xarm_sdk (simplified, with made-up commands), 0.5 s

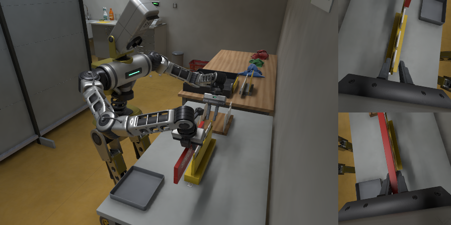R 555 -155 229, -12 48 -87, 97 23 0, 14. L 480 162 185, 12 -49 -86, -97 -23 0, 24. Base. Camera 922 -807 777, -52 71 -47, 81 59 1
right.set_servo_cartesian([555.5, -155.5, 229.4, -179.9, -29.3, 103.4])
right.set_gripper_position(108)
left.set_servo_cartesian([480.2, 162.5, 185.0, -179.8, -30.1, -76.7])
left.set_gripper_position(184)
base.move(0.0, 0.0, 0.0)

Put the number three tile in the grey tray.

right.set_servo_cartesian([556.1, -159.4, 230.4, -180.0, -29.1, 103.4])
right.set_gripper_position(3)
left.set_servo_cartesian([480.4, 159.5, 179.2, -179.8, -30.2, -76.7])
